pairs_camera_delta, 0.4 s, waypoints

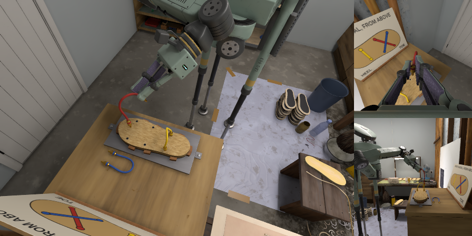R -89 -68 476, -74 65 20, -44 -68 58, 11. Camera 1438, 5 -56 -82

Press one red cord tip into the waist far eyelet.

position x=-17 y=+18 z=+60 rotation rx=+4.3 ry=-4.5 rz=+3.3 grip=-11
